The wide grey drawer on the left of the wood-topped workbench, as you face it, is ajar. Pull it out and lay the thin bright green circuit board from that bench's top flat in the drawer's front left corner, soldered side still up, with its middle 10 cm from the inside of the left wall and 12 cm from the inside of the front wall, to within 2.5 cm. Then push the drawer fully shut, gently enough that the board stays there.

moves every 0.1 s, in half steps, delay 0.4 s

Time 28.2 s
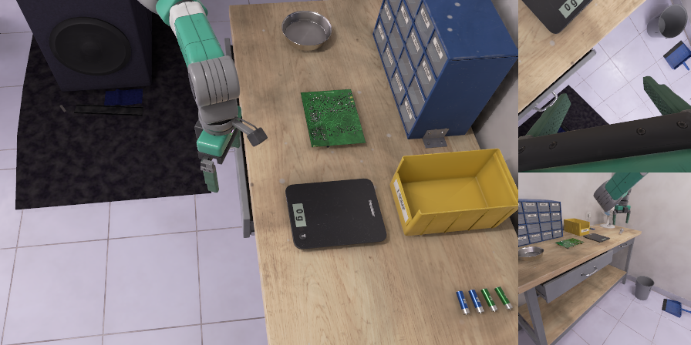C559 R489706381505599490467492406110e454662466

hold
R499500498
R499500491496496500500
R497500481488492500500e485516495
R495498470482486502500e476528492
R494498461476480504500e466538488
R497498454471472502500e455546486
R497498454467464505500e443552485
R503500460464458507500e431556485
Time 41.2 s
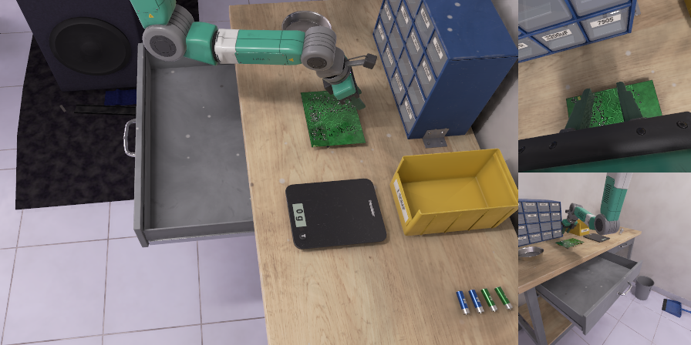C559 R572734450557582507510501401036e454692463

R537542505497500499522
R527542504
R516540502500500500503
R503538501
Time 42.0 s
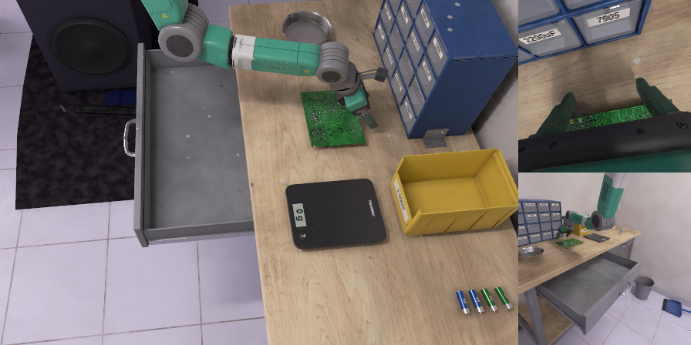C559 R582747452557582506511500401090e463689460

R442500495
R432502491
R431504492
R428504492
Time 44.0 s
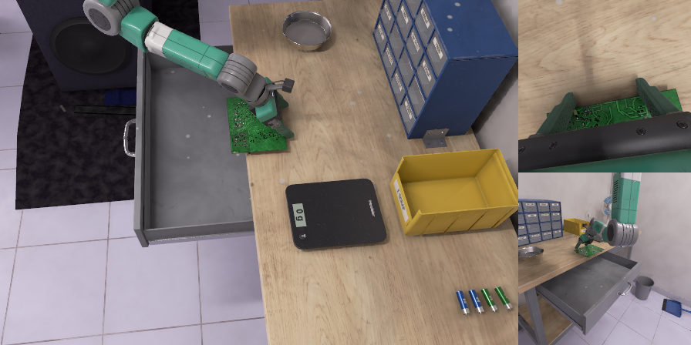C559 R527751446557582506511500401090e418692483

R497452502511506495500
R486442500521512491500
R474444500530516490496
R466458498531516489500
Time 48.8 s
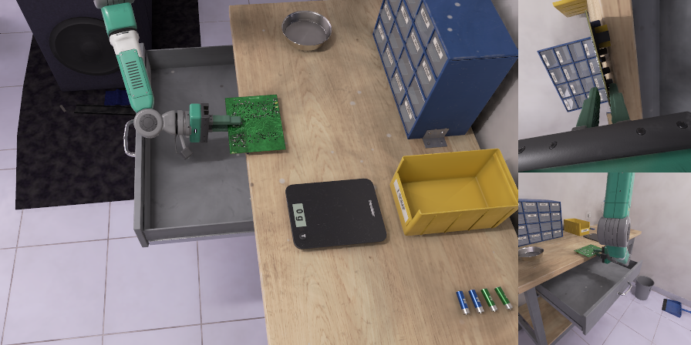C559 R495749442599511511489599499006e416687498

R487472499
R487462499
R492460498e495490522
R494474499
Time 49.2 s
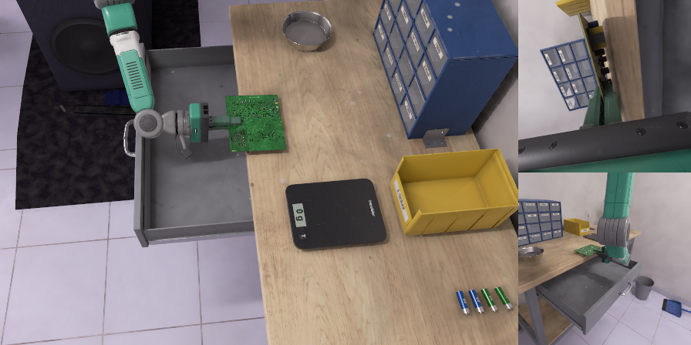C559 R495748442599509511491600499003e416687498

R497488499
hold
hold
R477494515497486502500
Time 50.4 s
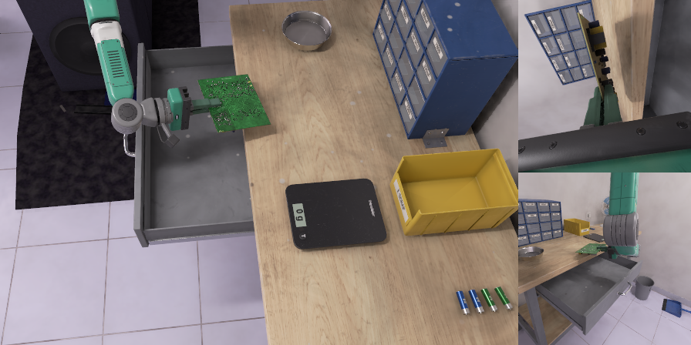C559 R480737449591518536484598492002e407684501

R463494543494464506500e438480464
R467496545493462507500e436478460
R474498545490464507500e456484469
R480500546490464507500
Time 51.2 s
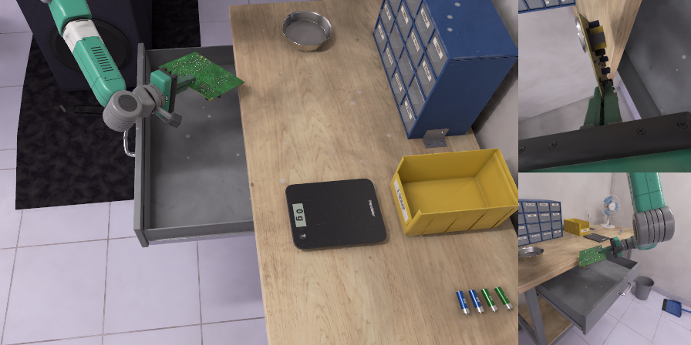C559 R463734467558534574482594471002e389678491

R483508544491464504500
R482524545492464505500
R483540547493464504500
R486558548494464502500
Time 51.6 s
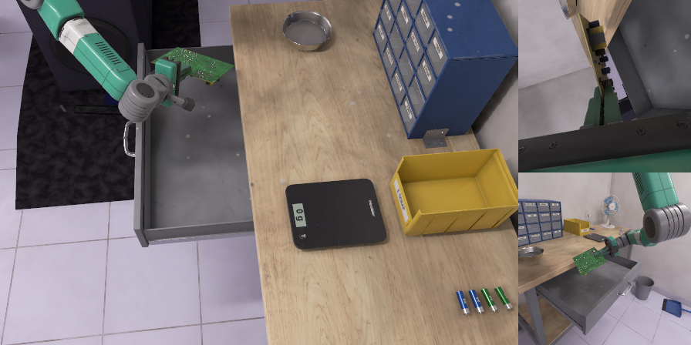C559 R459735476537542583485591461002e382675484

R487572546496464500500
R489580543496470500500
R491582537497476499500
R492578532
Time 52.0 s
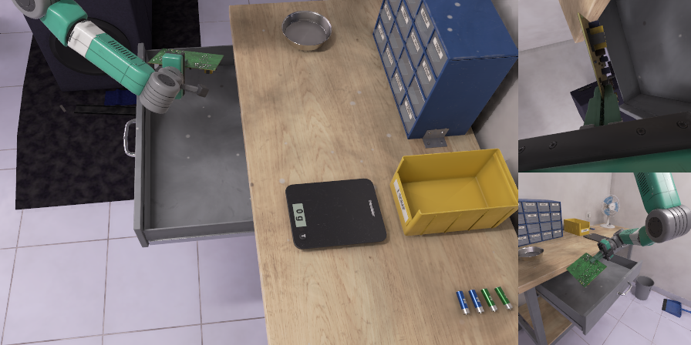C559 R455741487509549587496587452002e382676478

R496576524500496500500
R498570518
R500562514500500500500
R499546510
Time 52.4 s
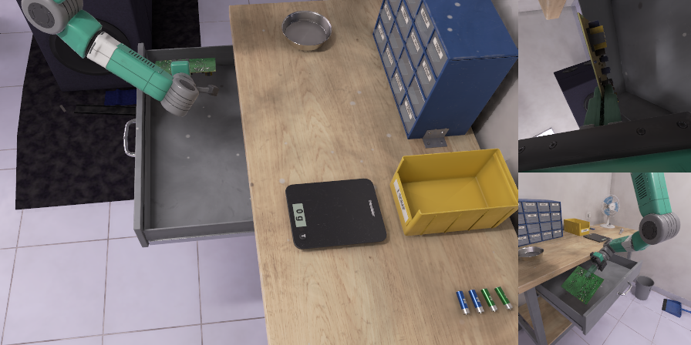C559 R453759496491550586506587450002e389681472

R499530503500500500500
R499516498
R499506498500500500512
hold
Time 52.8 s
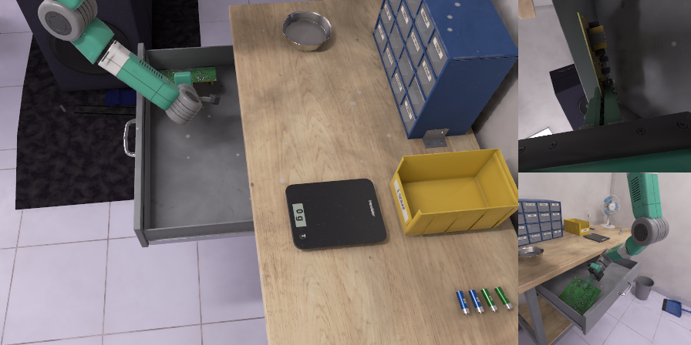C559 R453772500491550586506587451002e397685471

hold
hold
R502500499498500501508
R501508494493500500500
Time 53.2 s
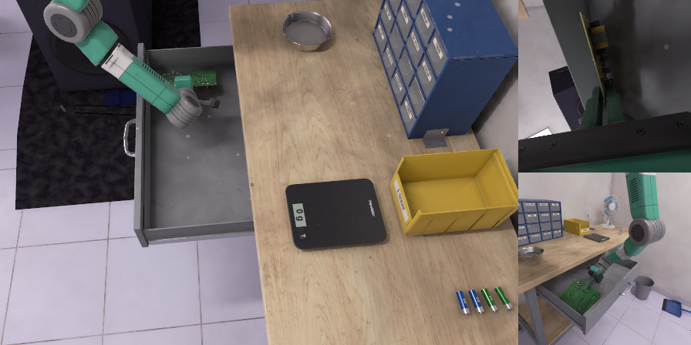C559 R452776500491550586506587451014e399687471

R502516492487500499508
R501520490484500498500
R502522492482500498508
R502522492482500498500
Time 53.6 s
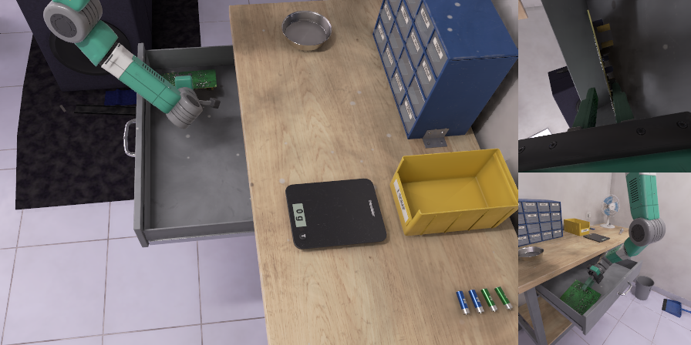C559 R452776500491551586506586450023e399687471

R501522494484500498507
R500522496484500498500
R501520497484500498500
R499512498
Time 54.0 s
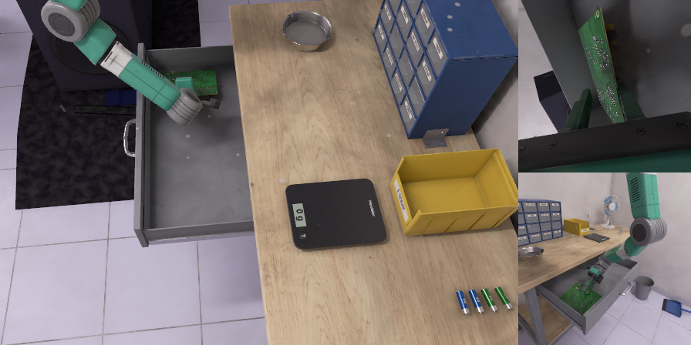C559 R453781498491560579507580440039e398686471

hold
hold
R500500500
hold
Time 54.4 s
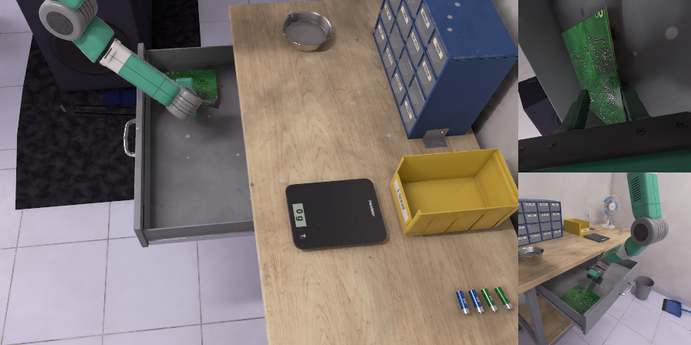C559 R453785497492568573508573433046e397685472

R501500494
R501500487
R501500480
R502500477e502502489
R503500475
R503500472
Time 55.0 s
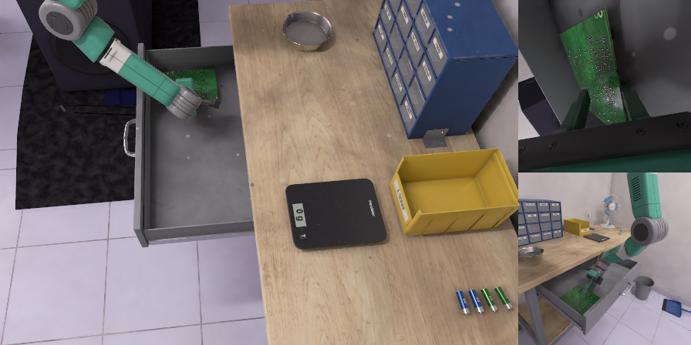C559 R453785497492569572508573432046e397685472

R503482475500506500500
R497448481501516502500
R490420488503524501496
R488404493504530500500
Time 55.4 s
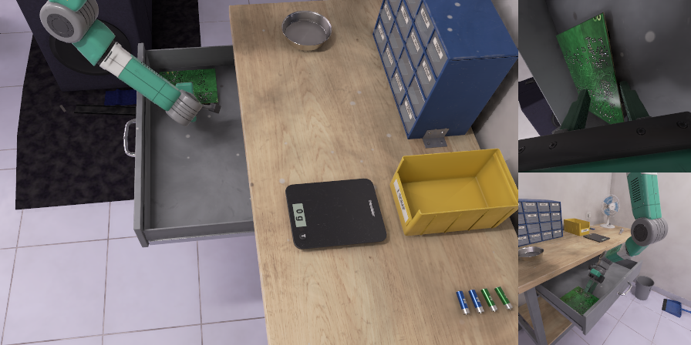C559 R453785492492569572508573432046e398686470

R488402496507534500496
R482408498507534500500e435448542
R473426496506534498495
R463446495506536498500
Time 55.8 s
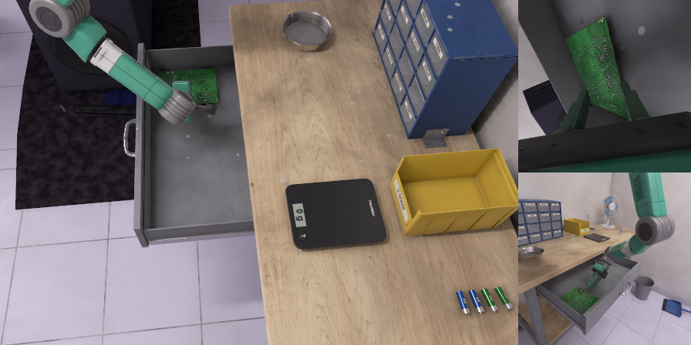C559 R453776487499568573501573432044e391682473

R455466496506538498494
R449482495505538497500
R443492494505536497494
R441498493503536498500
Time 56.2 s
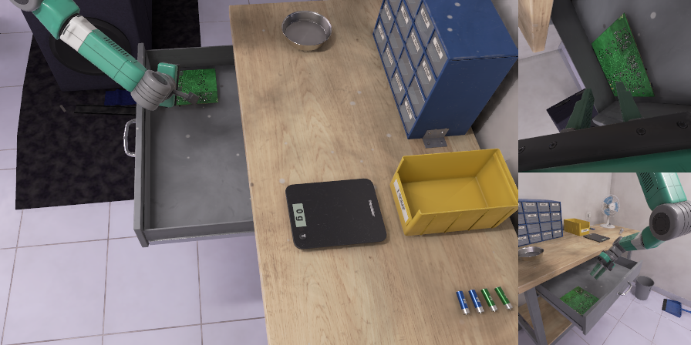C559 R449757486517566573485575436035e377671482

R437500491503538498494e498464563
R440498491503538498500e521480577
R440498491503538498494e542494583
R441500493503536498500e553504575
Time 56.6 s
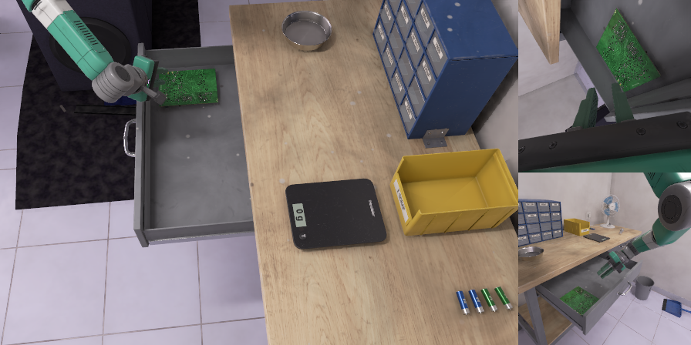C559 R439752485538563568471578444023e370661494

R441500490503536498497e559514562
R443502489503536498500e554518543
R447508492503536498495e540516524
R459522491502536496500
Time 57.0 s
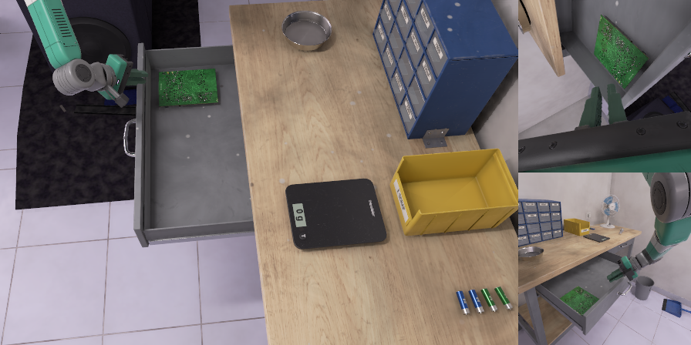C559 R425752483556561556458579456010e374656510

R477540491502536496500
R496558493502536496500
R510572493502536499500
R517580494502538499500
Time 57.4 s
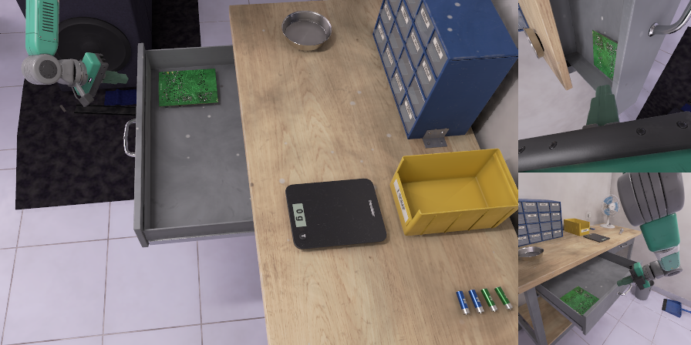C559 R414752481569559542450581469000e384659519

R514564496502528499500
R508534497500514500500
hold
hold
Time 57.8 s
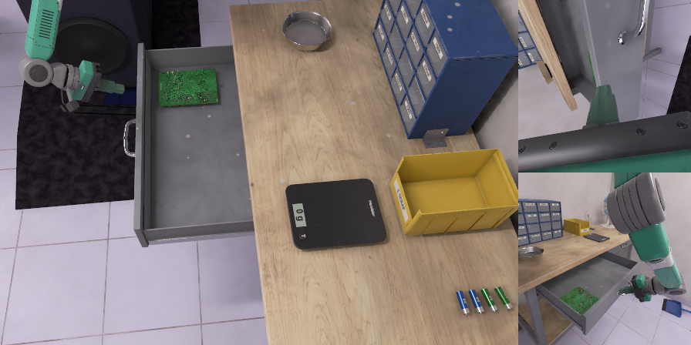C559 R411764479581555520446583487000e391666517

hold
hold
hold
R497500499
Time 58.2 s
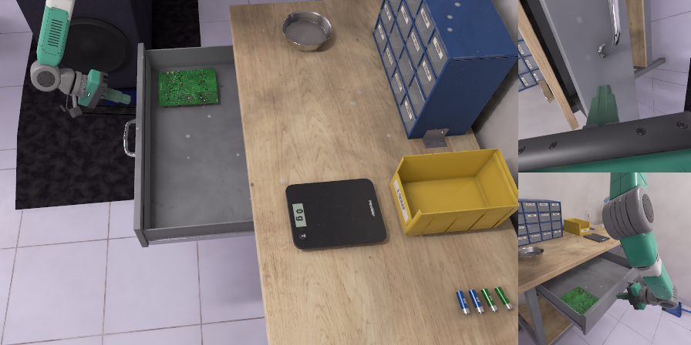C559 R413772478583555509446584494000e395671515

hold
hold
hold
R515500505501500497500
R532500505498500494500
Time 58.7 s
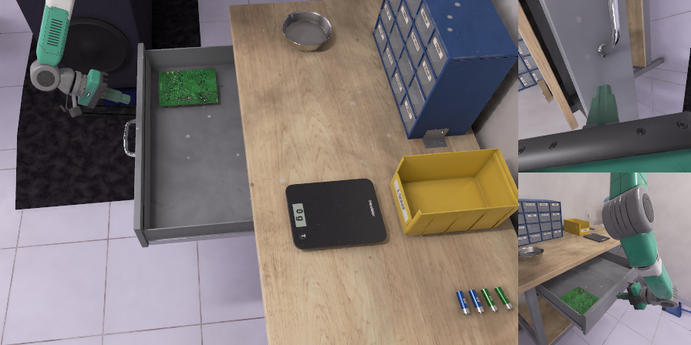C559 R412772478583555510445584494000e395671515

R548500507500500493500
R556500509500502493500
R573500510500500493500
R596500512501500490500
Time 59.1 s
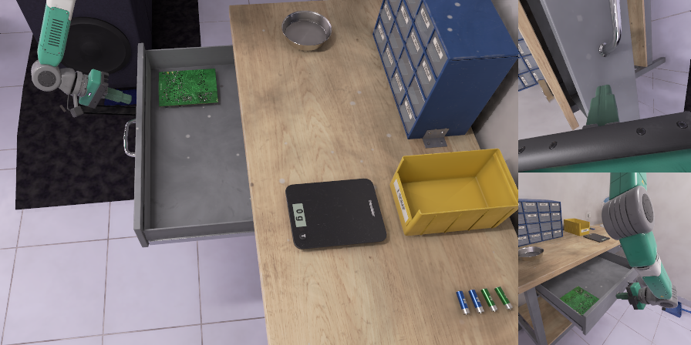C559 R413772479583554510446584494000e395671515

R601500513501500490500
R599498512502500492500
R598498511502500492500
R598498511501500490500
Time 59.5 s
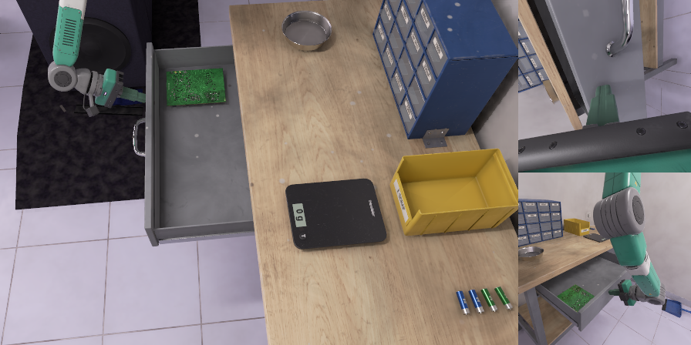C559 R427772480586550509451587494000e400672518

R598500511501500490500
R598500511501500490500
R595500510501500490500
R595498510502500492500
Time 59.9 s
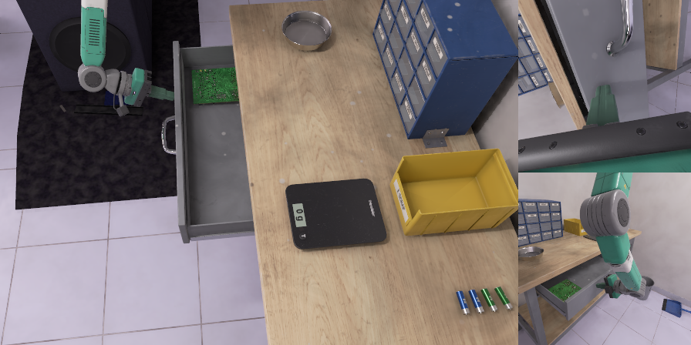C559 R447772483589544509456590495000e407672521

R589498509502500492500
R589498509502500489500
R579500508502500484500
R571500506501500483500
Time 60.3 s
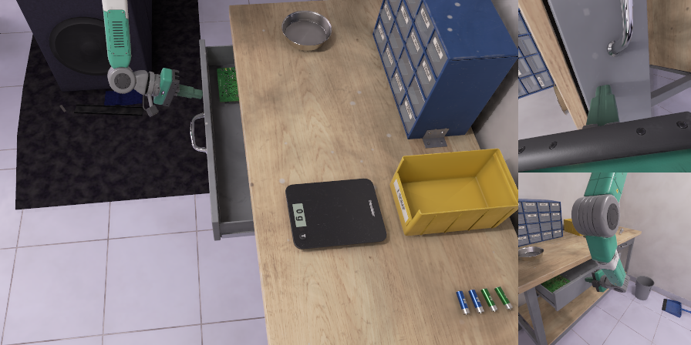C559 R468772485592538510462593495000e414674522

R561500506501498483500
R557498506502498484500
R548498504501500487500
R538498504
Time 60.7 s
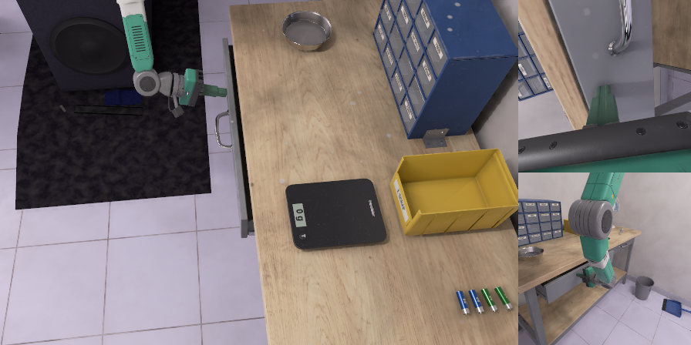C559 R485772487595529510471596497000e421677520

R528500503501500497500
R525500503
R525500503
R525500503501500497500
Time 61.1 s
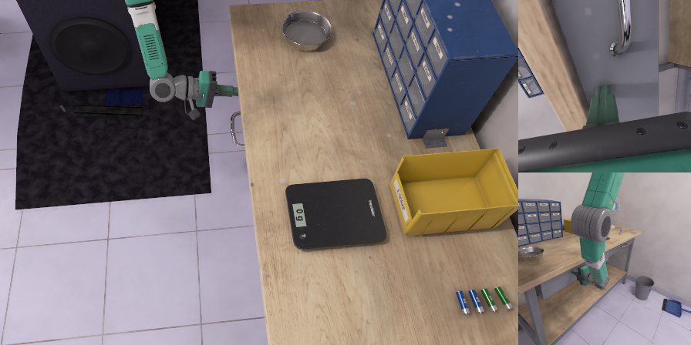C559 R495772488597520510480598497000e426681515

R525500503
R523500502
R513500501
hold
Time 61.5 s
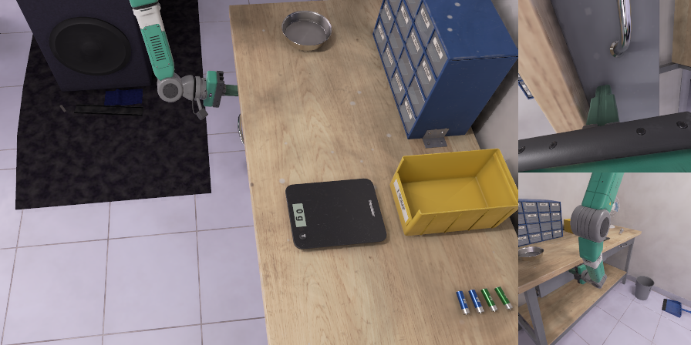C559 R501772489598518511482598498000e428682514

hold
hold
R470500498
R439500494500500500510
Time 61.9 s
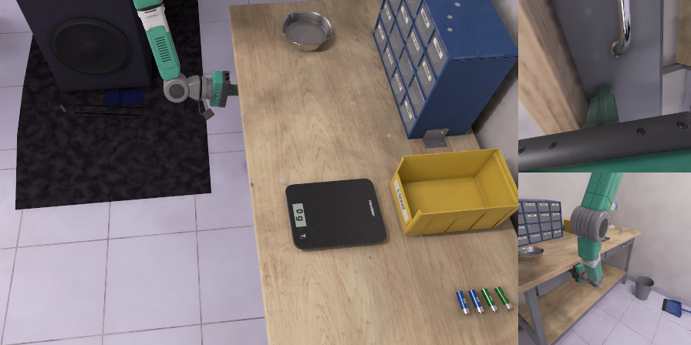C559 R505772489598517511483599498000e430683513

R424500492500500500506
R425498491499500503531
R426492493499500510500
R425484494499500517540
R425478491497500525540e468458554
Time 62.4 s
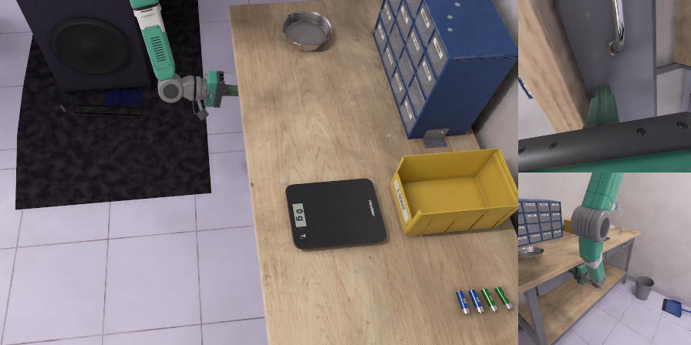C559 R499772489598518511483598498000e427682514

R422476491497500528540
R424474492498500530540
R428476492497500528527
R455484496498500518500
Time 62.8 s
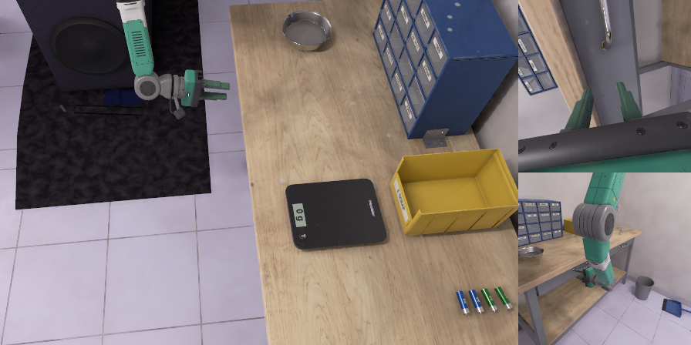C559 R485771487597523511478597497036e420678518

hold
hold
hold
R500500500
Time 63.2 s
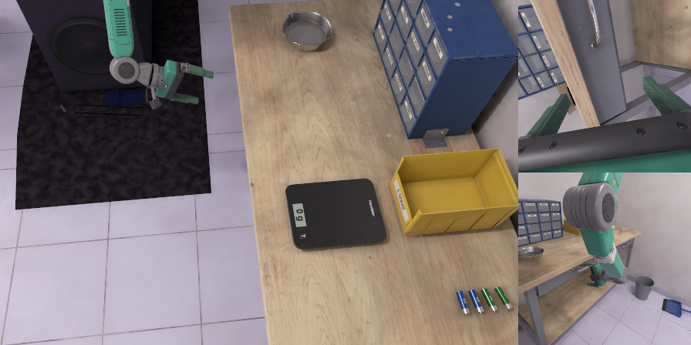C559 R467765485589545510455589495110e413668529

hold
hold
hold
hold
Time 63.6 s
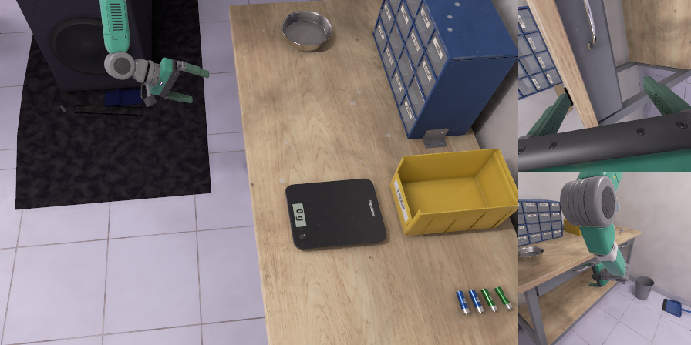C559 R465764485587548510453588495110e412666530

hold
hold
hold
hold
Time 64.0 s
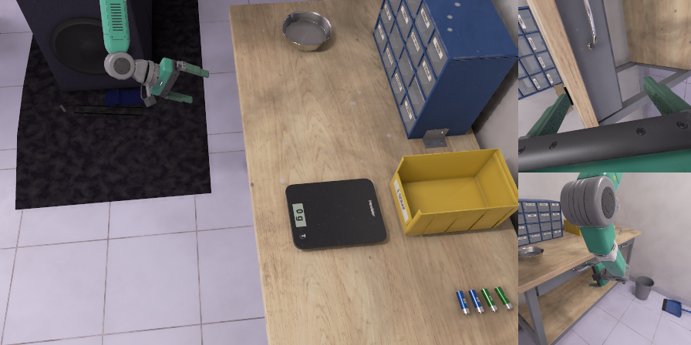C559 R465764485587548510453588495110e412666530

hold
hold
hold
hold
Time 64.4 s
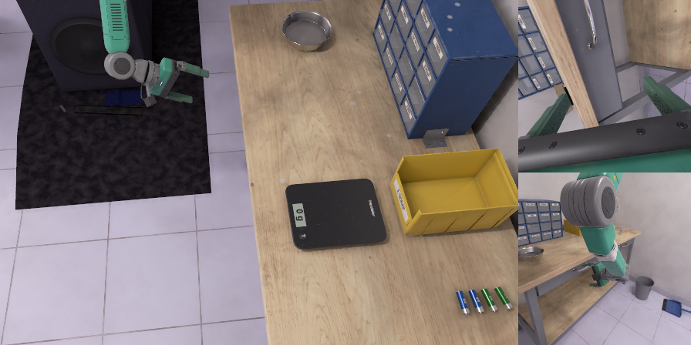C559 R465764485587547510453588495110e412666530

done
